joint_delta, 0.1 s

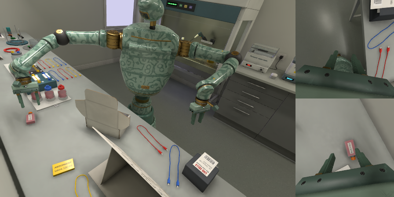R joints 94 86 -113 65 137 -66 -41, 397 -652 107, 28 15 -95, 46 -89 -1, 63. L joints 108 54 -122 111 102 -77 102, 464 294 133, 12 6 -99, 38 -93 -1, 43. Torso joints 350. Base. Camera 1132 -90 705, -83 10 -55, 3 99 13

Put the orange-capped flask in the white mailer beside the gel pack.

R476460502406566468422500 L500501500501500500500500 B500500500
